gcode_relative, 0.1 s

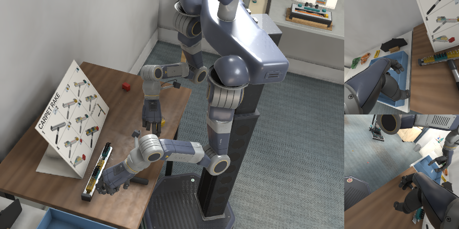R 240 2 133, 0 0 -100, 12 99 0, 44, tips 15 17 125, 24 77 125, 6 77 125, -10 40 66, -22 39 59. L 440 272 156, 0 0 -100, -100 0 0, 58, tips 15 -10 124, 24 -83 125, 6 -83 125, -10 -40 66, -21 -39 60. Base. Camera 525 1011 1238, -24 -68 -69, -97 24 10

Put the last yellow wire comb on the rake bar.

T1 G91 G1 X-20.9 Y-12.5 Z-3.0 A0.1 B0.1 C-0.2 S44.1
T2 G91 G1 X0.0 Y0.0 Z0.0 A0.0 B0.0 C0.0 S58.4
